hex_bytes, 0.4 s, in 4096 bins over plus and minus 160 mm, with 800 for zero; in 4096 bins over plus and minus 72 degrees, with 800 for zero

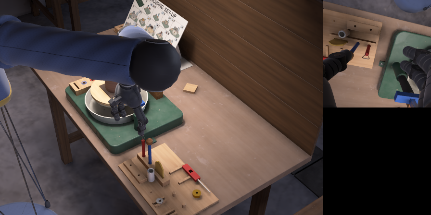R -118 1134 1233, -1 100 1, -68 -1 74, 95, tips 0 -59 177, 15 58 178, -15 58 178. Base. Camera 2106, 0 65 76, 100 0 0

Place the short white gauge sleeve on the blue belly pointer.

9734FDAE68078037B45F3800800800800800800800800800800800800
